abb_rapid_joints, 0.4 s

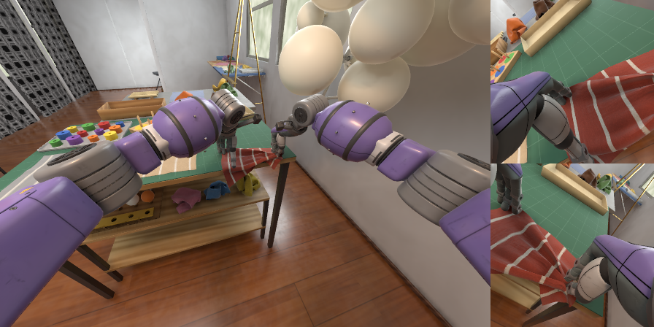R joints 116 26 -71 62 -115 61 -161, 732 -116 22, -1 4 -100, 96 29 0, 0, tips 12 41 122, 22 49 125, 5 53 125, -13 47 121. L joints 118 12 -73 59 47 -84 62, 709 56 21, -10 -3 -99, -95 -30 11, 96, tips 15 12 123, 21 -106 124, 2 -98 126, -13 -107 122. Torso joints 246. Base. Head 0 37. Camera 217 0 362, 80 0 -60, 0 -100 0
T_ROB_R: MoveAbsJ [115.9,26.0,-71.2,62.3,-114.6,61.3,-160.8], vmax, fine, tool0;
T_ROB_R: g_MoveTo 0.0;
T_ROB_R: Set_thumb [12.4,40.6,122.3];
T_ROB_R: Set_index [22.1,48.9,125.3];
T_ROB_R: Set_middle [4.6,52.7,124.7];
T_ROB_R: Set_ring [-12.7,46.8,121.5];
T_ROB_L: MoveAbsJ [117.7,11.6,-72.8,59.4,46.7,-83.9,62.1], vmax, fine, tool0;
T_ROB_L: g_MoveTo 96.0;
T_ROB_L: Set_thumb [14.8,11.9,123.1];
T_ROB_L: Set_index [21.3,-105.5,124.0];
T_ROB_L: Set_middle [2.5,-98.5,125.9];
T_ROB_L: Set_ring [-12.9,-106.6,121.8];
Set_torso [246.3];
Set_base [0.0,0.0,0.0];
Set_head [0.0,37.2];

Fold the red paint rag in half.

T_ROB_R: MoveAbsJ [115.9,25.6,-71.2,61.4,-114.4,61.1,-161.3], vmax, fine, tool0;
T_ROB_R: Set_thumb [19.5,71.4,106.2];
T_ROB_R: Set_index [17.7,26.0,113.3];
T_ROB_R: Set_middle [4.9,42.2,119.4];
T_ROB_R: Set_ring [-12.7,46.6,121.4];
T_ROB_L: MoveAbsJ [118.7,6.1,-71.9,45.8,47.9,-78.9,55.3], vmax, fine, tool0;
T_ROB_L: Set_thumb [14.9,12.7,122.4];
T_ROB_L: Set_index [21.3,-106.0,124.8];
T_ROB_L: Set_middle [8.8,-120.0,122.9];
T_ROB_L: Set_ring [-12.8,-106.6,121.8];
Set_base [0.1,-0.1,0.0];
Set_head [0.1,37.2];
